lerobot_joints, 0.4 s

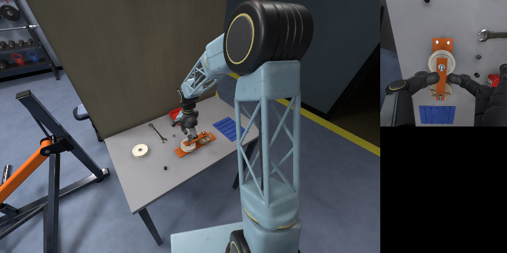R joints 0 27 13 111 -8 42 -8, 656 108 112, 1 1 -100, 91 42 1, 16, tips 0 -21 158, 30 124 157, 0 19 160, -30 123 159. Torso joints 482. Camera 21 191 788, 72 -11 -69, -15 -99 0
{"j1.pos": 0.4, "j2.pos": 26.9, "j3.pos": 13.0, "j4.pos": 111.2, "j5.pos": -8.2, "j6.pos": 42.2, "j7.pos": -7.8, "grip.pos": 11, "thumb_x.pos": 0.0, "thumb_y.pos": -21.1, "thumb_z.pos": 158.2, "index_x.pos": 30.3, "index_y.pos": 123.9, "index_z.pos": 157.1, "middle_x.pos": 0.0, "middle_y.pos": 18.6, "middle_z.pos": 160.0, "ring_x.pos": -30.3, "ring_y.pos": 122.6, "ring_z.pos": 159.0, "t1.pos": 482.0}

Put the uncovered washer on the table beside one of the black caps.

{"j1.pos": 0.2, "j2.pos": 26.9, "j3.pos": 12.8, "j4.pos": 111.4, "j5.pos": -8.4, "j6.pos": 42.9, "j7.pos": -7.6, "grip.pos": 12, "thumb_x.pos": 0.0, "thumb_y.pos": -21.0, "thumb_z.pos": 158.6, "index_x.pos": 30.3, "index_y.pos": 124.5, "index_z.pos": 156.5, "middle_x.pos": 0.0, "middle_y.pos": 19.3, "middle_z.pos": 160.4, "ring_x.pos": -30.3, "ring_y.pos": 125.2, "ring_z.pos": 156.2, "t1.pos": 482.0}
